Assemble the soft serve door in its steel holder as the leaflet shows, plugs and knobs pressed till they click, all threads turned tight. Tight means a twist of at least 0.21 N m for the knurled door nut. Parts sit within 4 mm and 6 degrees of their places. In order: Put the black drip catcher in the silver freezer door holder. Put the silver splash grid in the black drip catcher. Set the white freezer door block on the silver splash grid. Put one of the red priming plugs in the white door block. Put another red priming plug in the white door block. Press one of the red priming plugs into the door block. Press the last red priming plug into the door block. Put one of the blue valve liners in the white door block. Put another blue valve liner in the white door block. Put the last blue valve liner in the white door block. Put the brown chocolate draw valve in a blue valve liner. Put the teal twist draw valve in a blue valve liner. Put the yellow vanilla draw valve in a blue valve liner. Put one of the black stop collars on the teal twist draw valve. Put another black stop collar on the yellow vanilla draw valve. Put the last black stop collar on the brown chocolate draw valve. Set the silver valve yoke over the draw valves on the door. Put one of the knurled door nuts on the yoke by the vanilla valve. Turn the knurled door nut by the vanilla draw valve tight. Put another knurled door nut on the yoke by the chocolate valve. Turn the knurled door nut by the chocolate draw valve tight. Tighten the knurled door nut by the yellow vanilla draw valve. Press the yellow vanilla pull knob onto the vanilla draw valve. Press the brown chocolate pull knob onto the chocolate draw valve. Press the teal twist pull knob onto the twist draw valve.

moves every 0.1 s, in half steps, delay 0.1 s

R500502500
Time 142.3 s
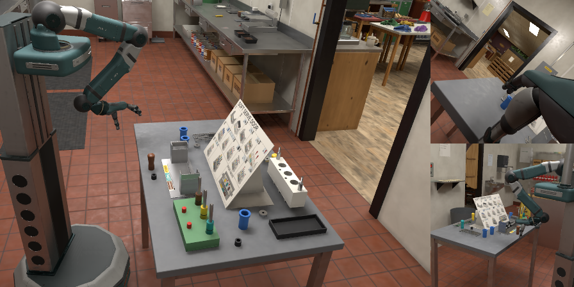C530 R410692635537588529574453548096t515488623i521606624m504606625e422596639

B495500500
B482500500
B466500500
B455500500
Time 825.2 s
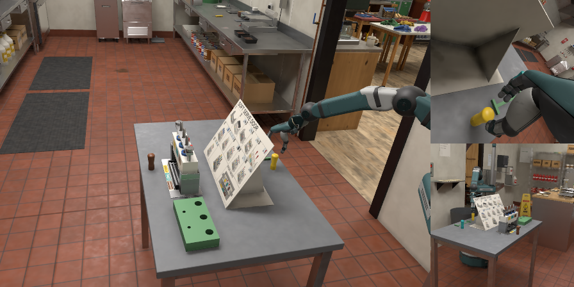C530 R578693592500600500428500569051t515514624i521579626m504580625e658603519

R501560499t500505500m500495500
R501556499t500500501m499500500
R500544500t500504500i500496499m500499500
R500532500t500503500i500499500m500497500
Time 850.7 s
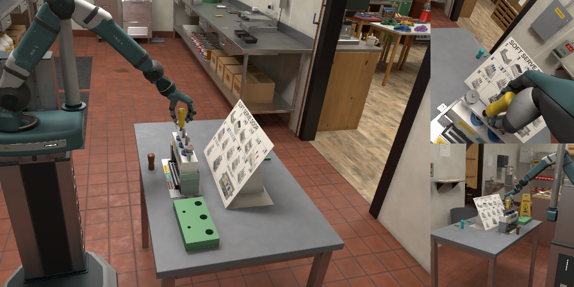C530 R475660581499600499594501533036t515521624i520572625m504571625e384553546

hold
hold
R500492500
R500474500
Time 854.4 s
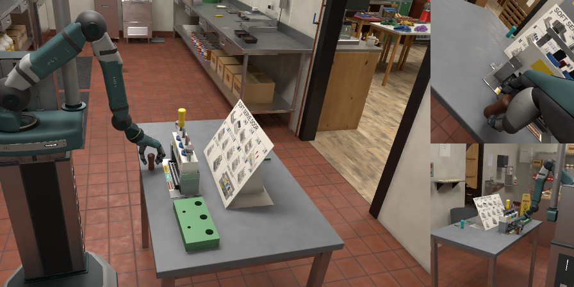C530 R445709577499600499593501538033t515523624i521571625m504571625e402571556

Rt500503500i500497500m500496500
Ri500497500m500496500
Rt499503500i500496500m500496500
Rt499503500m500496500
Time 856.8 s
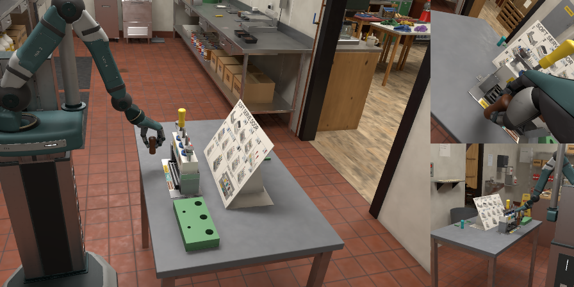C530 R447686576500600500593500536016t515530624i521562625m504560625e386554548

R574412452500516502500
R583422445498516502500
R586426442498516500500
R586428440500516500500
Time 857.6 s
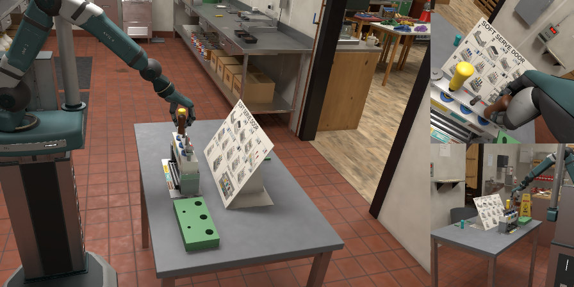C530 R478652557498600500599502515016t515530624i521562625m504560625e380549537

R517500484
hold
R502502498500500500500
hold
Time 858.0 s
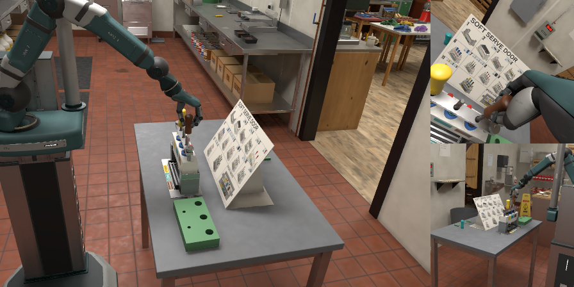C530 R483651553499600500599501513016t515530624i521562625m504560625e382551536

hold
R498504500
R496506499500500498500
R494506499
R494506499502500498500
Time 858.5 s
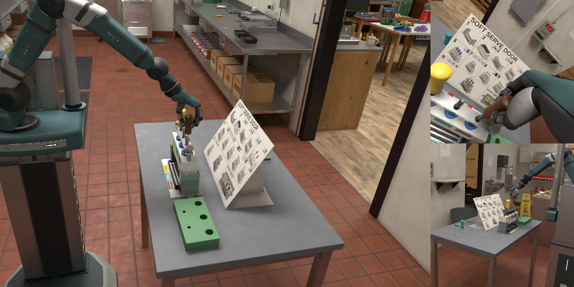C530 R483651553499600500599501513016t515530624i521562625m504560625e382551536

R496508499
R498512498
R500514500500500500500
R500512500
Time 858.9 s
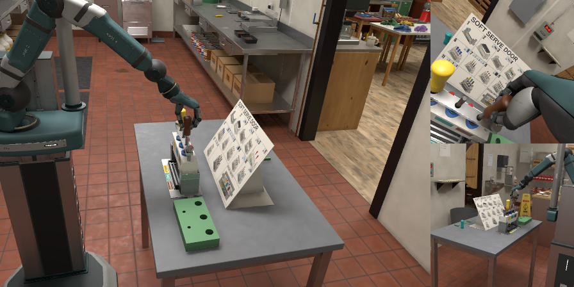C530 R482652553500600500599500513016t515530624i521562625m504560625e382551536

R500512500
R500512500
R498514500
R498514500
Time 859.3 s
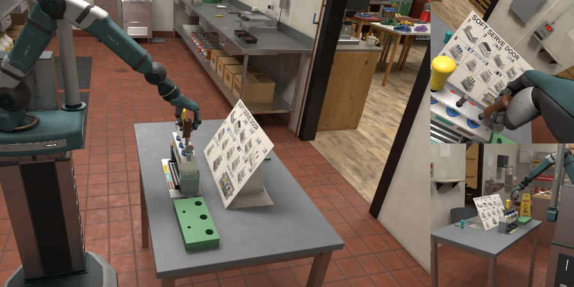C530 R482655553500600500599500513016t515530624i521562625m504560625e383551537

R500514500
R500512498
R500512498
R498512500
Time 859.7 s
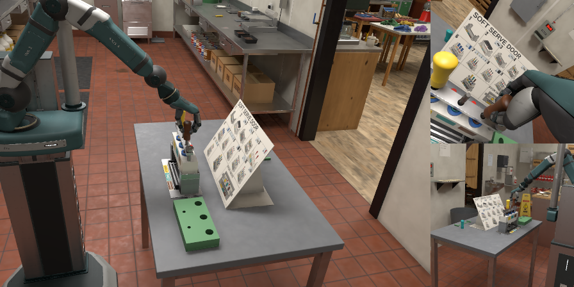C530 R482657553500600500599500513016t515530624i521562625m504560625e385552537

R498510500
R498510500
R500502500
hold
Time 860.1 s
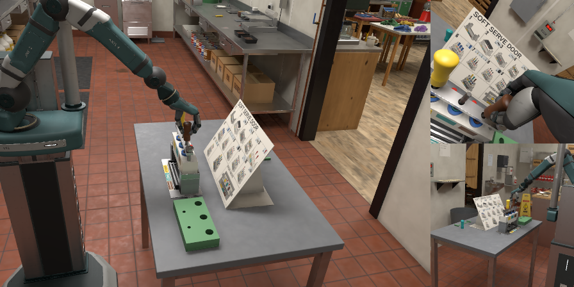C530 R482658553501600500599499513016t515530624i521562625m504560625e385552537

hold
hold
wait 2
Rt500515496i499490497m501496499
Rt501523492i499485495m501493498
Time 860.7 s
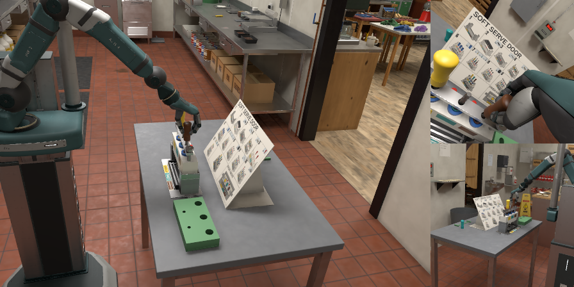C530 R482658553500600500599500513016t515530624i521562625m504560625e385552537

R500506500t502524491i499484494m501493497
R500508500t502525491i499482494m501491497
R500510500
R498514498
R498516498
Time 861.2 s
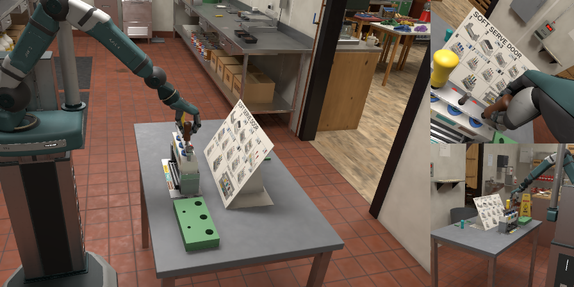C530 R482658553501600500599500513015t514531624i520562625m505560625e385552537

R498518500
hold
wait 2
R502502500500500500500
hold
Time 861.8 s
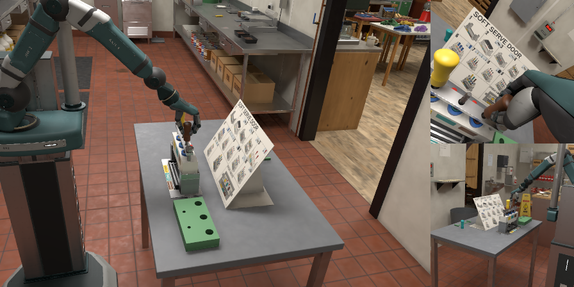C530 R482658553501600500599499513015t514531624i520562625m505560625e385552537

hold
hold
hold
hold
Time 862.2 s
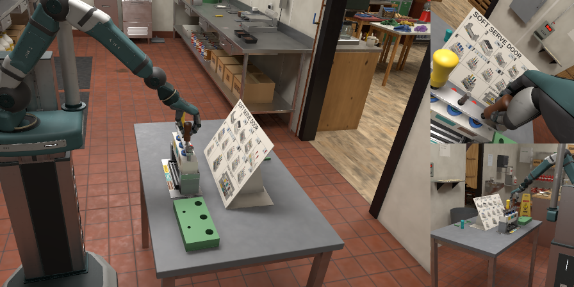C530 R483658553501600500599499513015t514531624i520562625m505560626e385552537

R500502500
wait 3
Rt503523492i500485494m500493497
R500508500t501511497i500493498m500497499
R498516498500500502500t500499500i500501500m500501500
R498518498t500497500i499503500m500503500
Rt500496500i499504500m500505500
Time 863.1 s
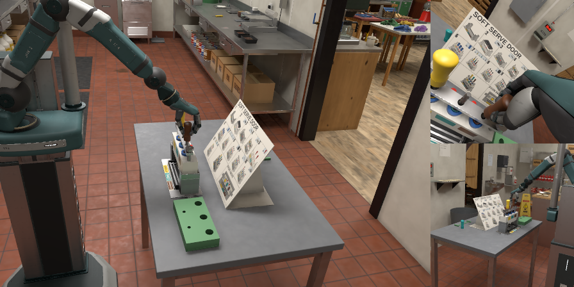C530 R482659553501600500599499513017t514530624i521562625m505560626e385553537

R500506500t500488500i500512500m500514500
Rt501489500i500511500
Rt501494500i501506500m500508500
Rt501500500m500502500
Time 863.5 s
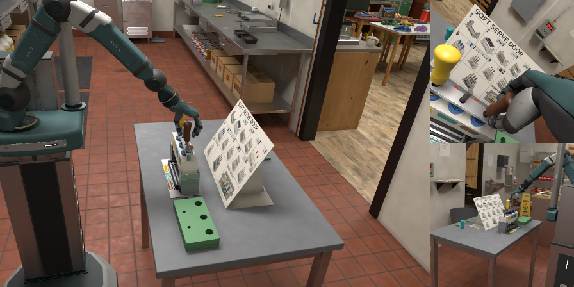C530 R482660553500600500599500513038t514520624i520573626m505572626e386553537

hold
Rt500501500
R498488500
R500470500
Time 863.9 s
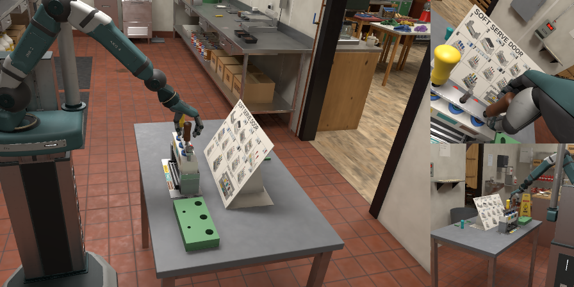C530 R482660553500600500599500513040t515520624i521574626m505575626e386553537

R495438503
R485410507500498500500t500498500i500502500m500502500
R454426524500494500500t500495500i500505500m500505500
R419472543500488500500t500495500
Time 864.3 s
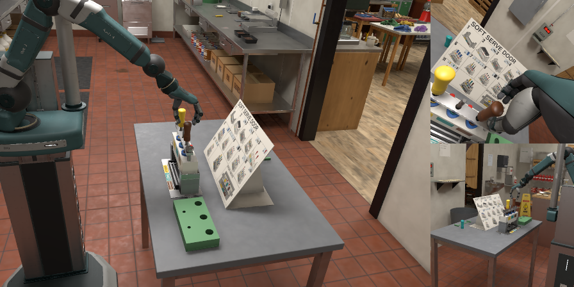C530 R480645554501600500599499514042t515519624i521575626m504576626e379549536

R398520551500486500500
R394548550500486502500
R410564541500488502500
R435570530500490502500
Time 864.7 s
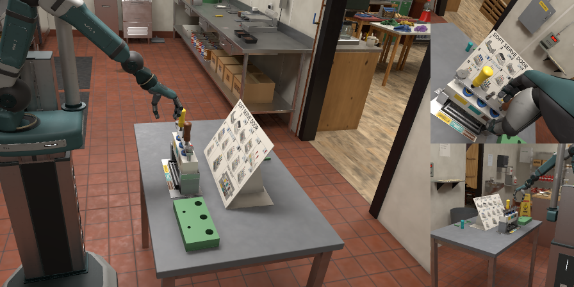C530 R459650563501600500597499523050t515515624i521579625m504579626e365543537

R461562518
R482544510
R495526503
hold
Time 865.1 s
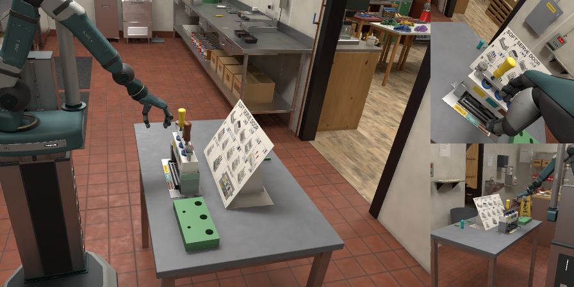C530 R452661566500600500596500527050t515515624i521579625m504579626e367544538

hold
hold
B499500500
B494500499
B486500498
